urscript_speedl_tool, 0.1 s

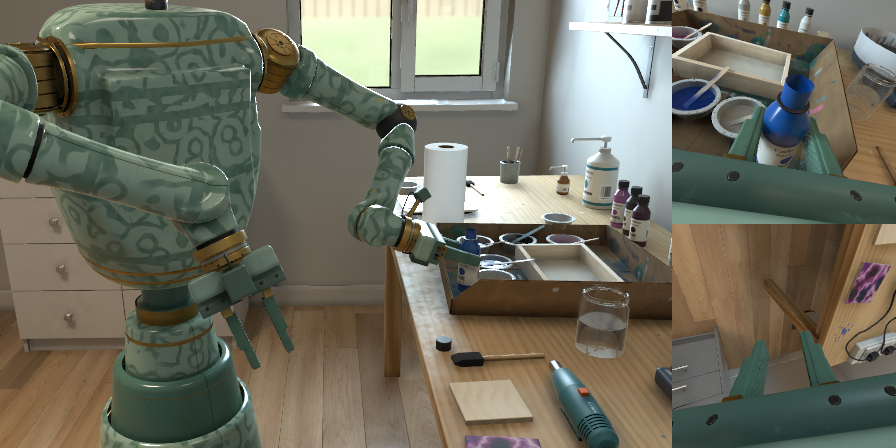R -86 403 720, 41 88 -24, 89 -34 31, 35. L 261 458 1186, 94 33 3, 3 0 -100, 40. Camera 566, 0 31 95, 100 1 0

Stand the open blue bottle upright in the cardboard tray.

speedl(in_tool([0.000, 0.000, 0.000, 0.00, 0.00, 0.00]), a=5) # right
rq_move(173) # right
speedl(in_tool([-0.076, 0.000, 0.023, 0.00, 0.00, 0.00]), a=5) # left
rq_move(177) # left
